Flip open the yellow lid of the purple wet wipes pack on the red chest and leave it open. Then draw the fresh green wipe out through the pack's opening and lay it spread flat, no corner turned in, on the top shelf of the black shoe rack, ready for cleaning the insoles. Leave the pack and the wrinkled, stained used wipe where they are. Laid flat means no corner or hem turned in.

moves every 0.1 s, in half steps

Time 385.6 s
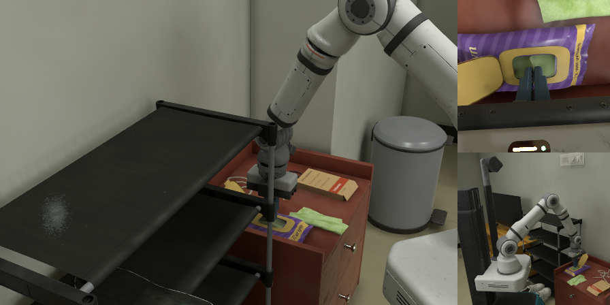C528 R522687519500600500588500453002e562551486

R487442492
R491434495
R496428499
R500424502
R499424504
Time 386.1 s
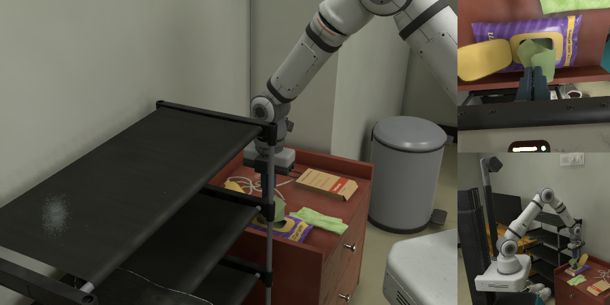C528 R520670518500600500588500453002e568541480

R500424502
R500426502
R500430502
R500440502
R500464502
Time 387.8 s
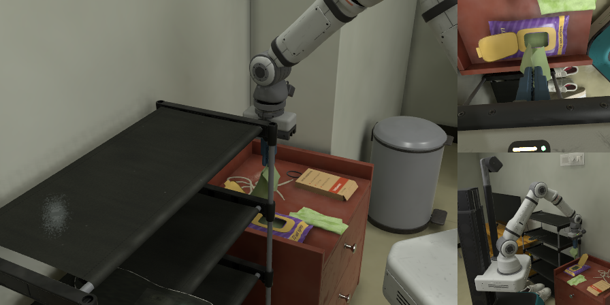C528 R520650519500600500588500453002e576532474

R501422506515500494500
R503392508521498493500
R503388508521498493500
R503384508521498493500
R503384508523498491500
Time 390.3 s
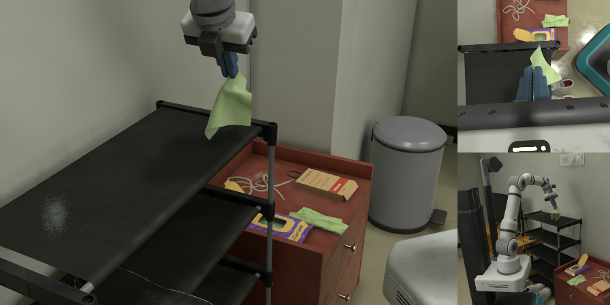C528 R499579475516589544590505457002e581521440

R482514453462502515500
R482512453462502513500
R482512453462502513500
R482512453464502514500
R485510462468502512500
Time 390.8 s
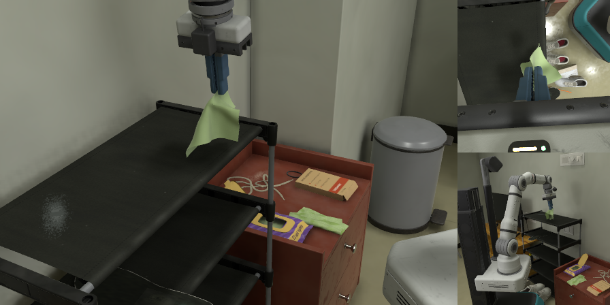C528 R494583462505599512589501454002e583521442

R488508470475502509500
R492504483485502506500
hold
hold
hold
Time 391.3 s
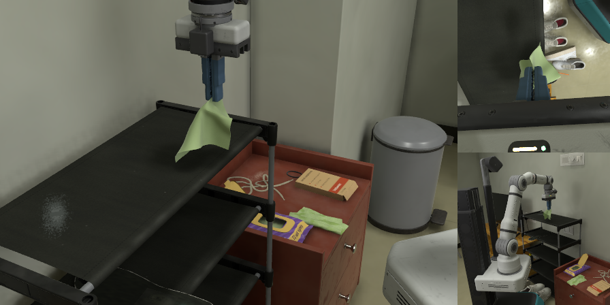C528 R492584458500600500588500453002e583521443

hold
hold
hold
hold
hold
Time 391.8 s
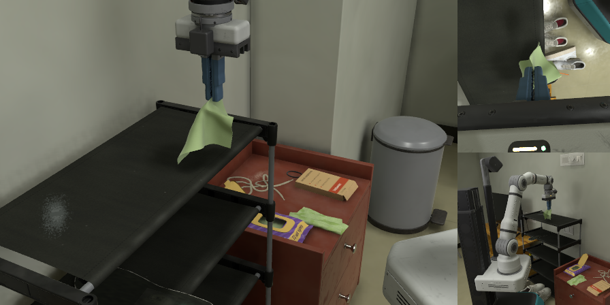C528 R492584458500600500588500453002e584521443

hold
hold
hold
hold
hold
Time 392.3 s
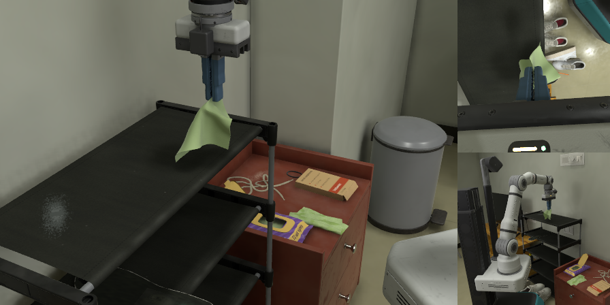C528 R492584458500600500588500453002e584521443

hold
hold
hold
hold
hold
hold
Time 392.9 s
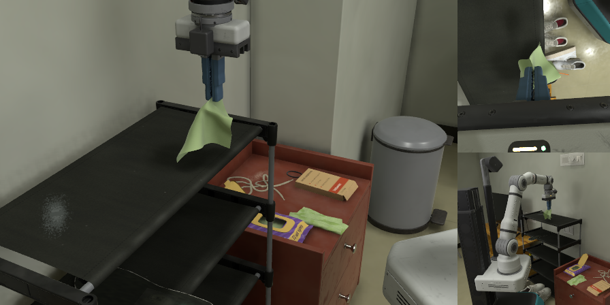C528 R492584458500600500588500453002e583521443

hold
hold
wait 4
R489524507
R476548513
R465560520
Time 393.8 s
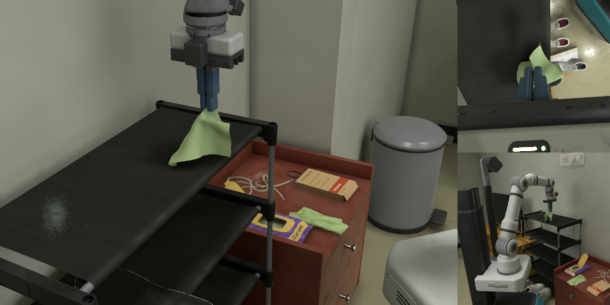C528 R489590460500600500588500453002e581522444

R459552521
R453546524
R448542526
R446538529
R446536529
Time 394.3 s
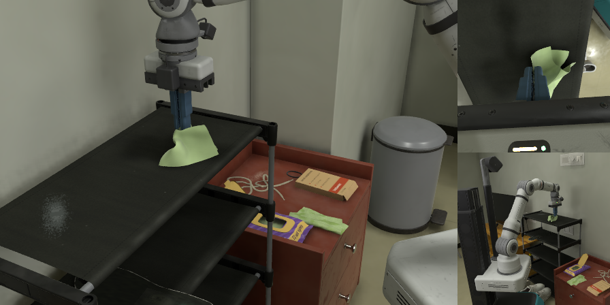C528 R476601467500600500588500453002e567530448

R450534528
R457528523
R474516513
hold
hold
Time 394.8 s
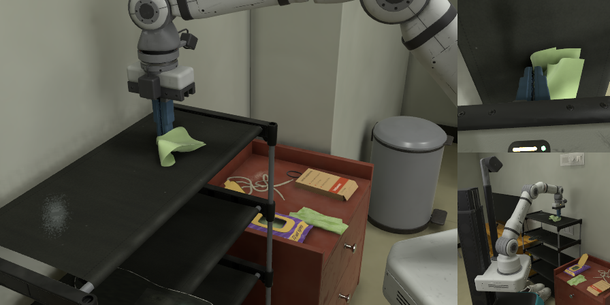C528 R469606471500600500588500453002e559537451

hold
R500500500500500500512
R500498500
hold
hold
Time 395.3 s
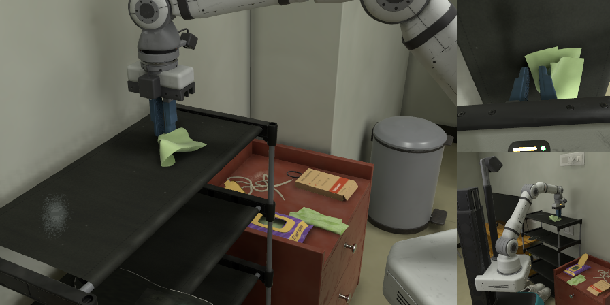C528 R469606471500600500588500453014e559537451

R500500500500500500511
R500498500
R500496500500500500506
R500492500
R500482500500500500540
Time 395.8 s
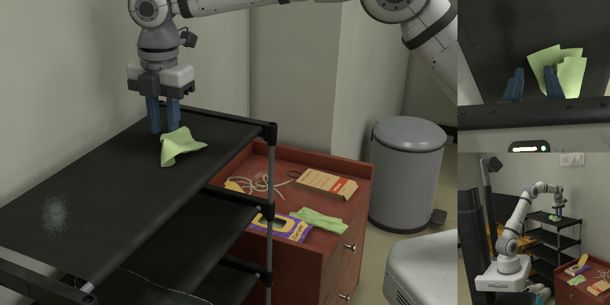C528 R468605471500600500588500453033e559537451

R502454500500500500540
R508424503500500500540
R519404507500500500540
R531402512500500500540
R531414512500500500540
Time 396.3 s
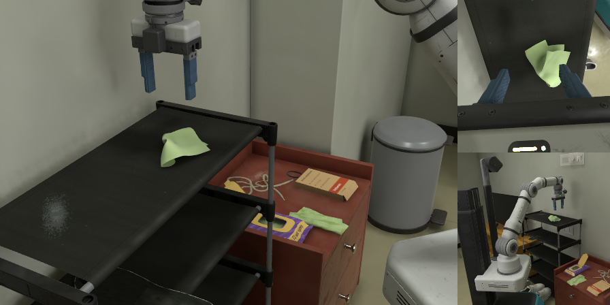C528 R473584472500600500588500453078e562534451

R525432511
R513464506
R506486503
hold
hold
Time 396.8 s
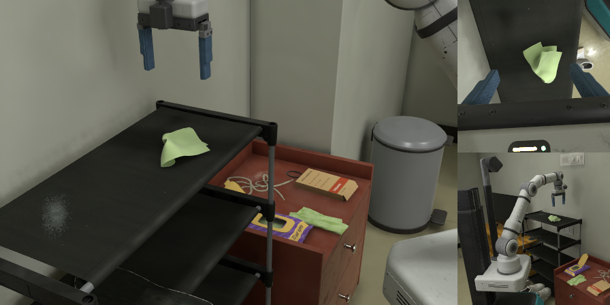C528 R476577474500600500588500453104e565533451

R506510497500490500460
R513520496500480500460
R517526494500474502460
R517526496500474502460
R519526496500476502460
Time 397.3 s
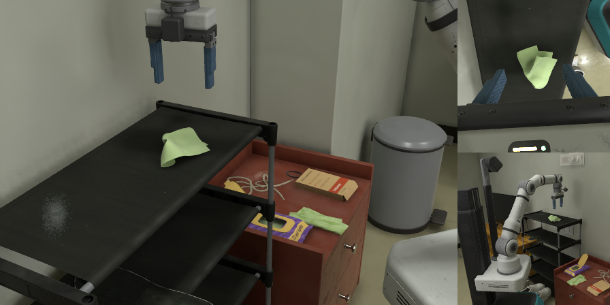C528 R479583473499600500596501470079e569530450

R517526496500476500460
R517526496500474500460
R517526496502474502460
R517526494502476502460
R517524494500476500460
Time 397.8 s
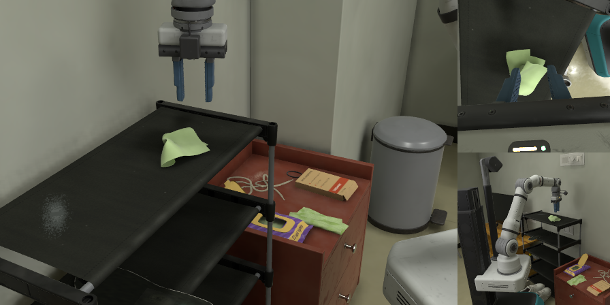C528 R483590471498600500600502492034e574526449

R517526496500474500461
R519526496500474502500
R519526494500476502500
R517526496500476500500
R517524496500474500500
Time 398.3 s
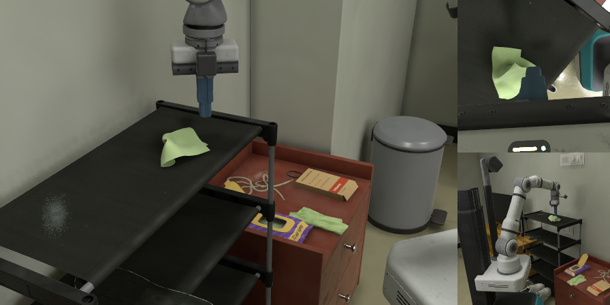C528 R488597470498600500599502515000e578524448

R517526496500474502500
R517528496500476502500
R515530496500478502500
R505536495500484500500
R493540493500490500500
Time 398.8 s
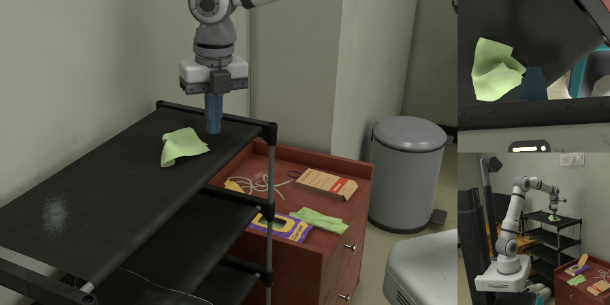C528 R490605469497600499594503534000e580523448

R481534491
R475520491
R473508488
R475504491
R483500494
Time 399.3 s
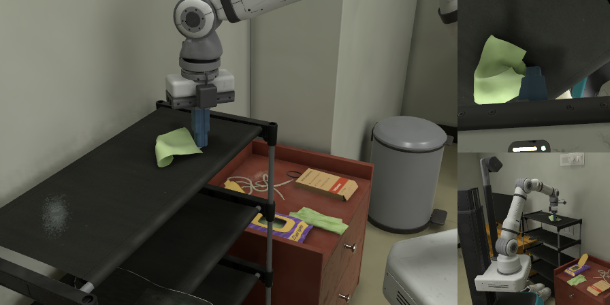C528 R484609467497600499594503535000e574526448

hold
hold
hold
R500502500
R500504500
R500508500
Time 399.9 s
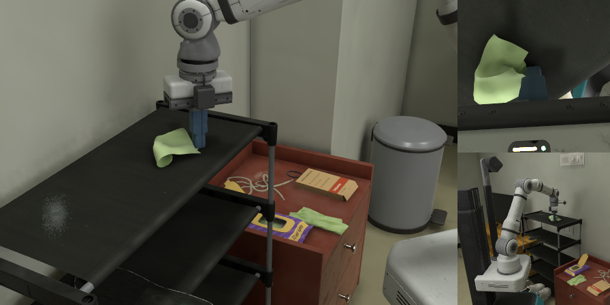C528 R484610466497600499594504535000e573526448

R500510500
R500500500
hold
hold
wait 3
R494500497500500500512
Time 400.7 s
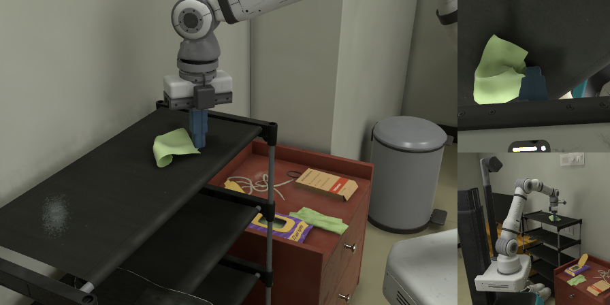C528 R484609466497600499594504535000e573526448

R488502496500500500524
R487502494
R489502495
R492502497
hold
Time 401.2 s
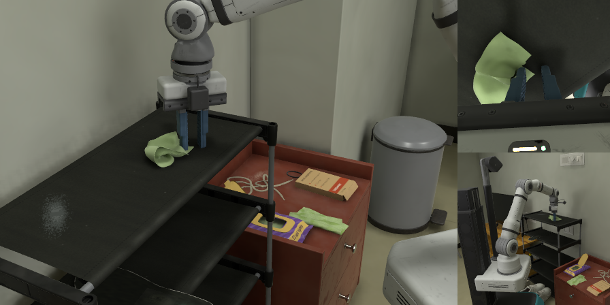C528 R481610465497600499594504535024e571528447

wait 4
R500496500
R498492500500500500488
R496492499
R492496497500500500476
R489498495
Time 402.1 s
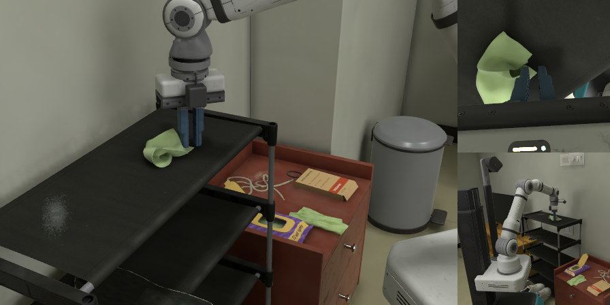C528 R480608465497600499594504535008e571528447

R487500494
R490502497
R496506499
R500506500
R500506500
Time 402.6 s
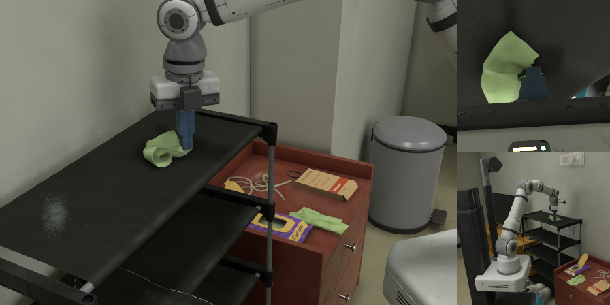C528 R478609464497600499594504535000e569529447

hold
hold
R498502500500500500512
R496502498500500500524
R494502497
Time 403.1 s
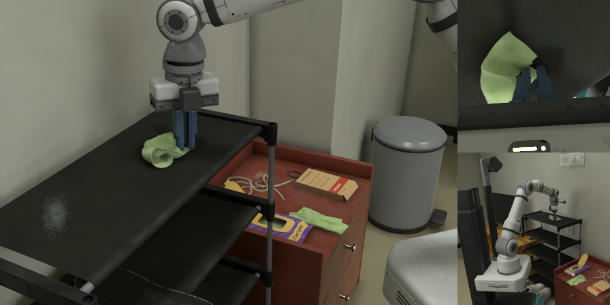C528 R478609464496600499594504535013e569529447

R492502497500500500527
R492502497500500498500
R492502497500500498521
R494502497500500498500
R494500497500500498516
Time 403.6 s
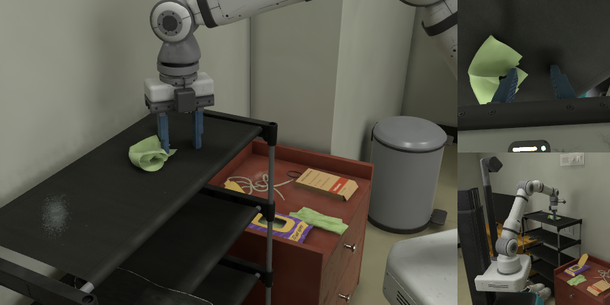C528 R476609464498600499594502534052e567531447

R494500497
R492502497500500498515
R494500497
R492500497500500500515
R495502495
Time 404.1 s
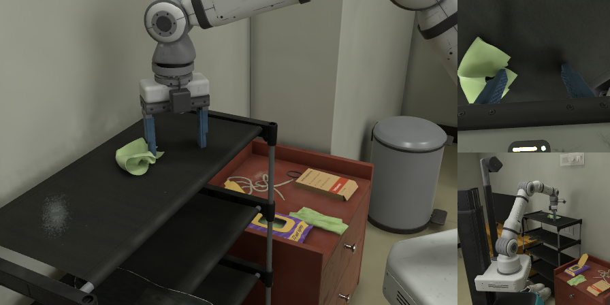C528 R474609463498600499594502534084e565532447

R495502495500500500516
R492500497
R494502499500500498516
R494500497
R494500497
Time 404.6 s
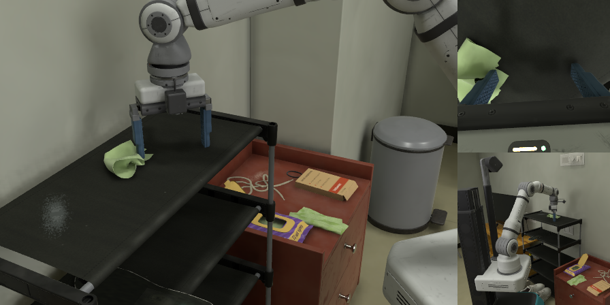C528 R473609462499600499594501534108e563533447

hold
hold
hold
R498470500500500500496
R494438501
R485414506
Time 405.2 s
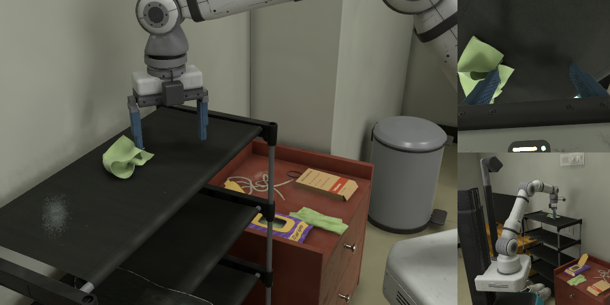C528 R472603462499600499594501534104e563533447

R474412513
R468410516500500498500
R466414516
R470428512
R479446509
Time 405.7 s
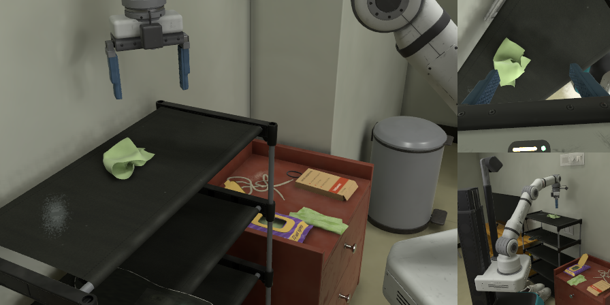C528 R464581465500600500594501534104e554541449

R489470505
R496490501
hold
hold
R501518494500500500460
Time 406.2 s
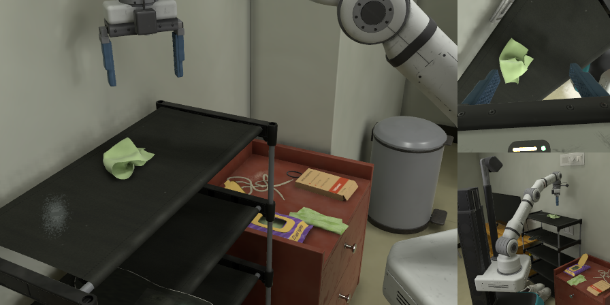C528 R463577466500600500594500534104e551545450

R500536488500500500460
R500544486500500502460
R502544486500500502460
R502542488500500502460
R500542486500500502460
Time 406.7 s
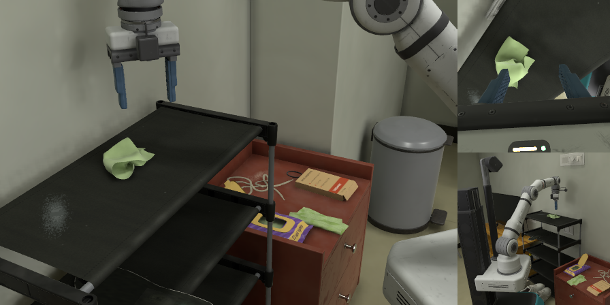C528 R463588463499600499594501534068e555540448

R500544488500500502460
R502544486500500502460
R502544486500500502460
R502540486500500502460
R499538490
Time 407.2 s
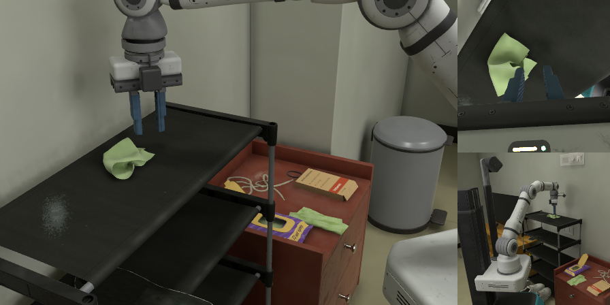C528 R463599459497600499594503534023e557538446

R499534494
R501530496
R500524498
R500520500
R500518500
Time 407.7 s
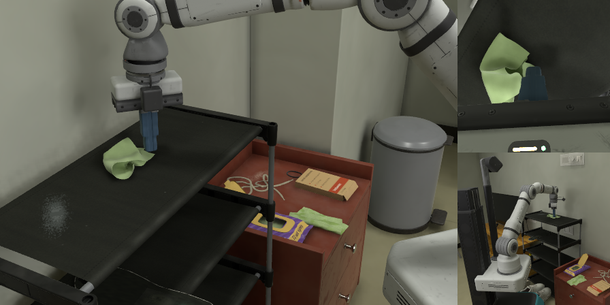C528 R463607458497600499594503534000e556539446

R500516500
R504514501
R519508507
R539502511
R547502514
